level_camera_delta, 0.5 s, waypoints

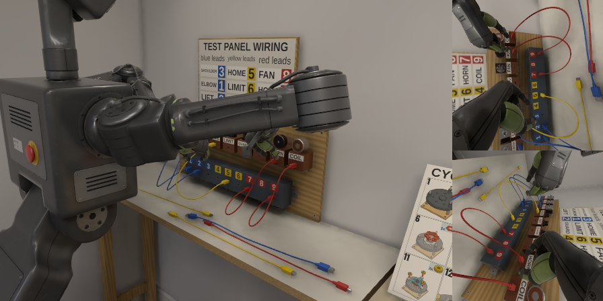R 130 291 1008, 53 71 47, -66 0 75, 16, tips 15 25 125, 15 69 126, 6 43 73, -10 41 65, -21 39 59. L -91 323 1075, -7 71 70, -99 1 -10, 16, tips 15 -26 124, 15 -69 126, 7 -44 74, -10 -40 66, -21 -40 59. Base. Camera 509, 0 27 96, 100 -1 0

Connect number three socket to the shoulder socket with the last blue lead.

R534536391500566500500t500500500i500500500m500500500r500500501l500500500 L498547483500462501501t500501499i500500500m499500500r500500500l500500500 B500500500
